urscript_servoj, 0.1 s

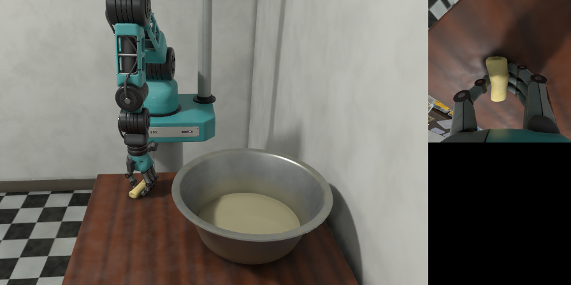R joints 8 46 134 -1 0 -71, 361 -46 18, 0 1 -100, 46 89 1, 24, tips 0 -20 122, 19 18 123, 0 19 124, -19 18 123. Camera 1384 80 709, -88 8 -47, 8 100 2
servoj([0.1460, 0.8094, 2.3324, -0.0144, 0.0014, -1.2373])
rq_move(197)
set_thumb([0.000, -0.020, 0.122])
set_index([0.019, 0.018, 0.123])
set_middle([0.000, 0.019, 0.124])
set_ring([-0.019, 0.018, 0.123])

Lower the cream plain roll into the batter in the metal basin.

servoj([0.1460, 0.8003, 2.3344, -0.0143, 0.0084, -1.2372])
rq_move(240)
set_thumb([0.000, -0.016, 0.120])
set_index([0.019, 0.015, 0.122])
set_middle([0.000, 0.014, 0.123])
set_ring([-0.019, 0.015, 0.122])
